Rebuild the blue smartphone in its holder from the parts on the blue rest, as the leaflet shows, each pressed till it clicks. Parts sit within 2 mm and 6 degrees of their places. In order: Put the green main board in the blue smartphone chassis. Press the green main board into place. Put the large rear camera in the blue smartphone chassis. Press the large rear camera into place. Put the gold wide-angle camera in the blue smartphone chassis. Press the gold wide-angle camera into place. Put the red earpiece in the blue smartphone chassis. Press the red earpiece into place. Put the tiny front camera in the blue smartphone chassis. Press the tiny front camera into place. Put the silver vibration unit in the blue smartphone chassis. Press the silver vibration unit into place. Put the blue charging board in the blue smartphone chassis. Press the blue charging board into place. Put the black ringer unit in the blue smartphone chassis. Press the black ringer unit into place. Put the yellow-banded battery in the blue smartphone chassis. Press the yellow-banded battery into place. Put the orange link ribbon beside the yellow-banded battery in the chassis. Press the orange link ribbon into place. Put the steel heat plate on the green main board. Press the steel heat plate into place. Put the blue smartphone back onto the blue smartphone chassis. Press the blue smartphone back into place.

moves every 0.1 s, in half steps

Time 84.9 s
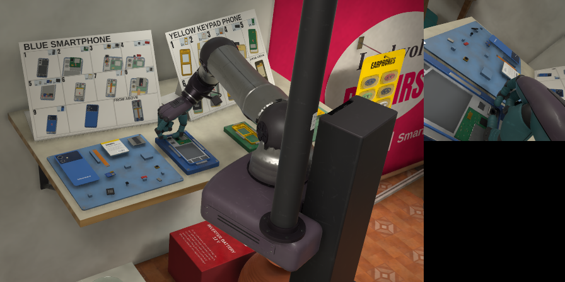C532 R489752662487599492416485449008t518531607i518564609m506543568r491541560l478541554e521656611

R499488498
R493486492502500495500m500500501r500500502
R481490484509500484500i500499499m500500502r500500502l500500502
R477498479514500480500m500500503r500499503
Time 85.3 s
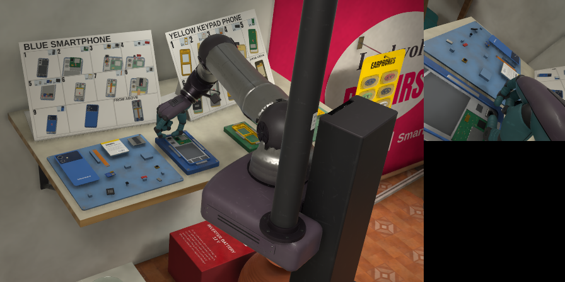C532 R488750661490599493415488448008t518531607i518563608m506543571r491541562l478541556e518653610

R483506483r500499504l501498503
R495512491505500492500m500500502
R499516498
R501516497l500500501
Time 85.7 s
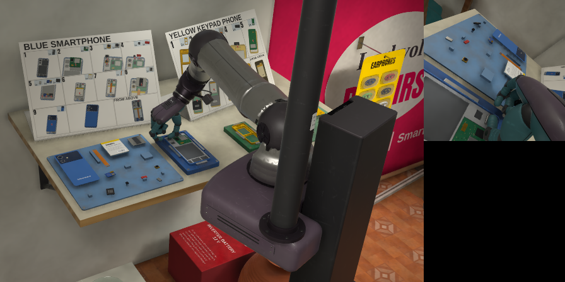C532 R486752660497600497415496448007t518531606i518563608m507543574r491540566l479539559e514651607

R501518497
R500518496
hold
R499508496
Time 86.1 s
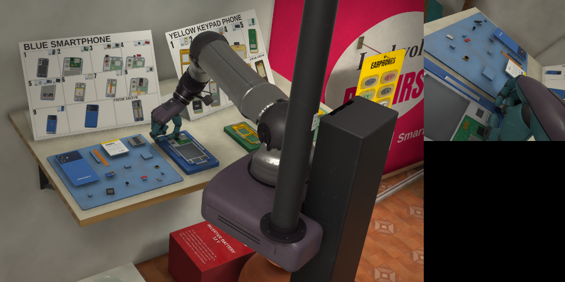C532 R487753660498600498415497448006t518532604i518563608m507543574r491540566l479539559e514651607

R499494496t499498504
R499476496
R500456496t499498504e495466491
R501450497e492466490
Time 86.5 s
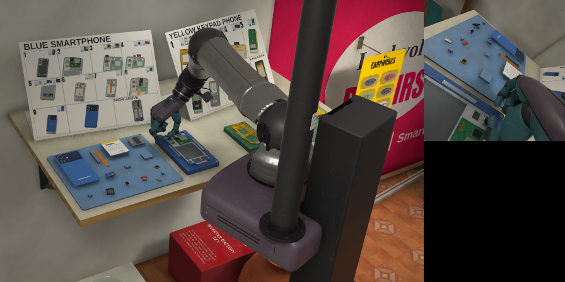C532 R486749660498600498415497448008t517530608i518563608m507543574r491540566l479539559e513649607

R503462497t500500499
Rt500501498
hold
hold
R498498477500496500500
